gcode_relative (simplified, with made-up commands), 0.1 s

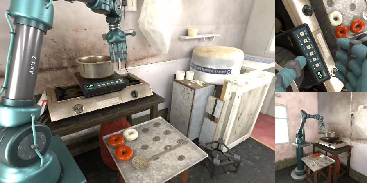R 546 238 1109, 14 7 -99, -54 -83 -14, 51, tips 0 -36 144, 35 34 146, 12 34 147, -12 34 147, -35 34 146. Camera 50 -498 1305, 59 69 -42, 76 -65 -1

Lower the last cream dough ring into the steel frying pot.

G91 G1 X-0.4 Y-19.9 Z-13.0 A-0.5 B0.2 C-0.2 S51.8
